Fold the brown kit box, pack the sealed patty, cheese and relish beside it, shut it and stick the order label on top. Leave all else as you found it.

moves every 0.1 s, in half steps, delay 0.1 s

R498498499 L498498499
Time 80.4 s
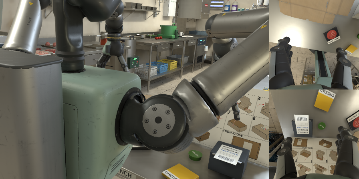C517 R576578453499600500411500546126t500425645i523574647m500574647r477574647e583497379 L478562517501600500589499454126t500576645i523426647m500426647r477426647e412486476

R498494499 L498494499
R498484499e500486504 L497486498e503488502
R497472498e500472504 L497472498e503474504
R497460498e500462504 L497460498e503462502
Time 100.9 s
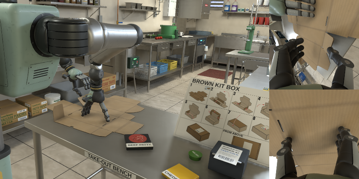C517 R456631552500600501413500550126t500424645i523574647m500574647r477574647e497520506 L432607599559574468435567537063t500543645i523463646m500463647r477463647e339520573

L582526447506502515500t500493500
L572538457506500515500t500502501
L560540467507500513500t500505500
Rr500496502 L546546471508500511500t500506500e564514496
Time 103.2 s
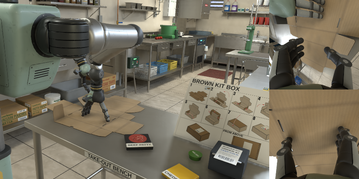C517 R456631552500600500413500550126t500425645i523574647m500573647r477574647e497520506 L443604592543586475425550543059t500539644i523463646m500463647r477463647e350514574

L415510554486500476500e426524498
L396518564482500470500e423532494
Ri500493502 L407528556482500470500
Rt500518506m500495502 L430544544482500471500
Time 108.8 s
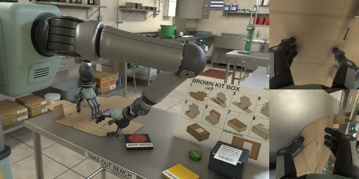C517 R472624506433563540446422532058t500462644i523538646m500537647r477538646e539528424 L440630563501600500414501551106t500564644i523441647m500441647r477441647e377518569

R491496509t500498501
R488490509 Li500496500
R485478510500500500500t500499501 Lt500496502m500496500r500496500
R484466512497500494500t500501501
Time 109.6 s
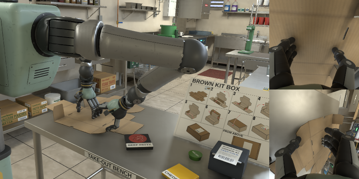C517 R467614509439570537440429536068t500451645i523538646m500538647r477538647e540523427 L440630563501600500414501551106t500563645i523440647m500440647r477438647e377518569

R421476548494500490500t500515500 Lm500496499r500501500
R414496553495500488500t500516500e491496619 L496528495t500494501
R415524551494498490500t500511500 Li500496499
R427540544492498489500t500500502 Lt500493501i500496500m500499500
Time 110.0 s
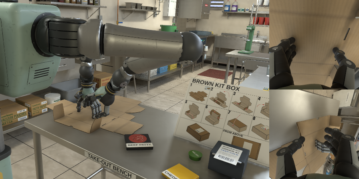C517 R452609518448580531431439540048t500472643i523538646m500538647r477538647e537521452 L440630563501600500414501551110t500565645i523439646m500437646r477438646e378518569

R442544534494500490500t500493502 Lt500493501m500502500
R454550525494502490500t500489503 Lm500503501r500503501
R466550516493504492500t500487502 Lt500493502i500498501m500504501
R478544506493506496500t500486502e477520542 Lm500504501r500504501
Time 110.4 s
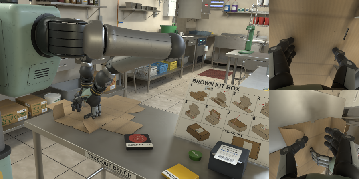C517 R441619525455585526427448544050t500469645i523538646m500538647r477538647e529527471 L440630564500600500414500551110t500564644i523438646m500437646r477437646e378518569

R488522489489522508500t500489501 Li500498501m500504501
R493504471480542519500t500491500 Lt500492502i500498501m500504501r500504501
R497492460475554525500 L495526493500498500500t500491502m500504501
R497488455473558528500 Li500498501m500505501
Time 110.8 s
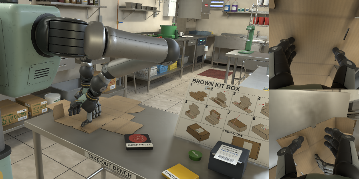C517 R438622521454585527443449564061t500458646i523538646m500538647r477538647e531531467 L440630564501600500414501551109t500565644i523439646m500438646r477438646e378518569

R513490459487540536500t500500499e533520399 Lr500504501
R539492467510516544500t500503499e539518352 Lt500490502
R558494470526504549500t500504499e527516339 Lr500503501
R562494470532500550500e511512364 Lt500490502
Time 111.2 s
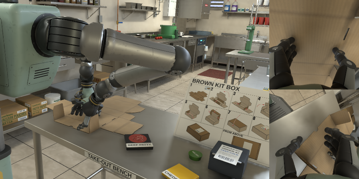C517 R443620513438570536476440577062t500458645i523538646m500538647r477538647e538535440 L440630564501600500414501551107t500564644i523439647m500439647r477439646e377518569

R554492477530500544500 Lt500489502
R544492488524500536500t500502500 Li500498500r500503501
R531490501516498525500 Lm500503501
R518486512510498515500 Lt500488503i500499500
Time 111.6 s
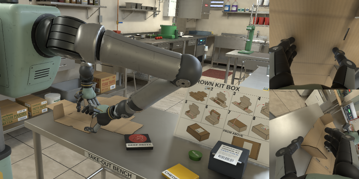C517 R453618509422541547497423563060t500460644i523538646m500538647r477538647e538537426 L440630564501600500414501551107t500564644i523439647m500440647r477439647e377518569

R513478521504500509500
R511472525502500505500
R513468530 Lt500487502
R515468536 Lt500487502
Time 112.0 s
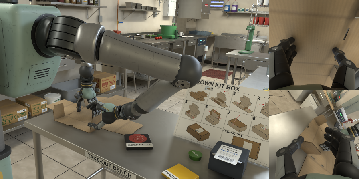C517 R456613513419534548502421561060t500460645i523538646m500538647r477538647e538536426 L440630563501600500414501551107t500564645i523439647m500440647r477439647e377518569

R514472540
R515472547t500503500 Lt500487502m500503501
R517478548 L495528493
R518484551t500504500 Lt500486502
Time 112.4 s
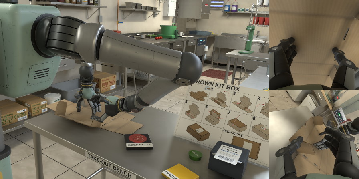C517 R459606521419534547502421561061t500458645i523538646m500538647r477538647e538535429 L440630564501600500414501551107t500564645i523438647m500439647r477439647e378518569

R519492552e500498537
R519498552t500504500 Lm500503501
R518504546 Li500500501
R514506540t500501501
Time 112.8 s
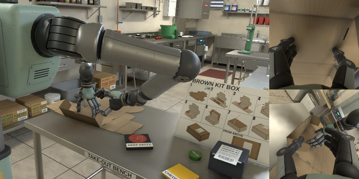C517 R463604531419534547502421561057t500463645i523538646m500538647r477538647e538534436 L440630564501600500414501551107t500563645i523438647m500439647r477439647e377518569

R506482522506496485500t500499501 Lt500486502
R493446501511490467500t500498501 Li500501500
R511440483520484461500t500497500 Lt500485501r500504500
R550462473525478459500
